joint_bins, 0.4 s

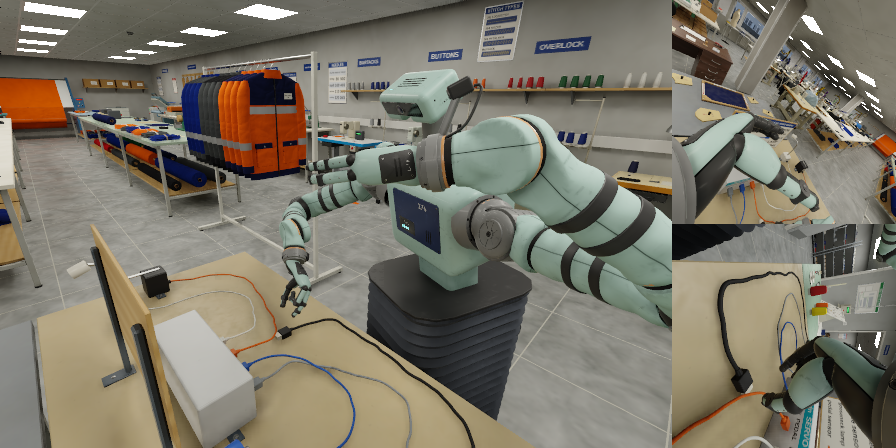R joints 57 50 -52 121 78 -58 -29, 463 -29 75, 55 17 -82, -30 95 0, 23, tips 13 15 104, 13 63 106, 6 37 62. L joints 23 95 28 118 138 -51 95, 443 228 482, 5 -99 -16, -99 -8 15, 81, tips 13 10 103, 18 -89 104, 3 -89 105. Torso joints 173. Base. Camera 640 636 565, -39 -85 -36, -91 41 1

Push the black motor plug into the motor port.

125 128 127 131 124 129 129 74 128 128 128 128 128 128 128 128 128 128 128 128 128 128 128 128 255 128 128 128 128 128 128 128 128 128 128 128 128 128
